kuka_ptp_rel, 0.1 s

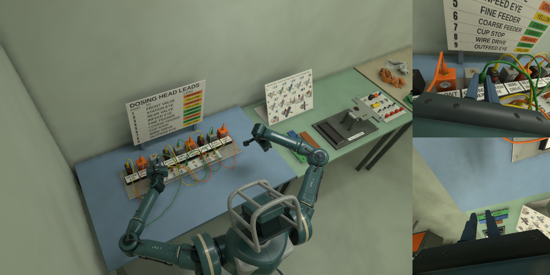R joints 127 41 -115 91 -83 105 -55, 491 -309 209, 6 -42 -91, 99 12 1, 20. L joints 72 60 -77 101 -152 32 58, 649 263 119, 92 -22 -33, -23 -97 1, 13. Torso joints 310. Base. Camera -259 411 1451, 57 -27 -77, -35 -93 7

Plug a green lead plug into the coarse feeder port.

L: PTP_REL {A1 0.02, A2 -0.06, A3 -0.01, A4 -0.11, A5 0.03, A6 -0.04, A7 -0.05}
L: GRIP(10.3)
